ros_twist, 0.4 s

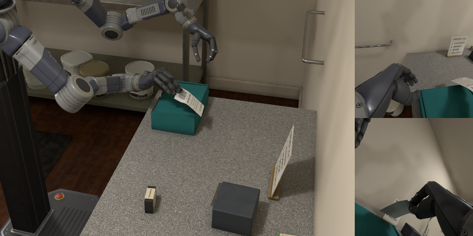R 573 16 155, 89 -32 -33, 35 0 94, 0, tips 15 39 124, 21 49 125, 4 52 125, -13 47 121, -28 49 110. L 613 231 173, 10 -57 -81, -99 -17 0, 20, tips 15 -29 124, 21 -64 125, 4 -64 125, -13 -65 122, -28 -67 109. Base. Camera 948 -1370 1031, -22 79 -57, 96 26 0

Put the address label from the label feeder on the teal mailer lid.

right_twist: {linear: {x: -0.094, y: 0.173, z: 0.010}, angular: {x: 0.00, y: -0.08, z: 0.02}}
right_gripper: {position: 0.000}
right_thumb: {thumb_x: 0.000, thumb_y: 0.000, thumb_z: 0.000}
right_index: {index_x: 0.000, index_y: 0.000, index_z: 0.000}
right_middle: {middle_x: 0.000, middle_y: 0.000, middle_z: 0.000}
right_ring: {ring_x: 0.000, ring_y: 0.000, ring_z: 0.000}
right_little: {little_x: 0.000, little_y: 0.000, little_z: 0.000}
left_twist: {linear: {x: 0.000, y: 0.001, z: 0.000}, angular: {x: 0.00, y: 0.00, z: 0.00}}
left_gripper: {position: 0.019}
left_thumb: {thumb_x: 0.000, thumb_y: 0.000, thumb_z: 0.000}
left_index: {index_x: 0.000, index_y: 0.000, index_z: 0.000}
left_middle: {middle_x: 0.000, middle_y: 0.000, middle_z: 0.000}
left_ring: {ring_x: 0.000, ring_y: 0.000, ring_z: 0.000}
left_little: {little_x: 0.000, little_y: 0.000, little_z: 0.000}
cmd_vel: {linear: {x: 0.000, y: 0.000}, angular: {z: 0.000}}
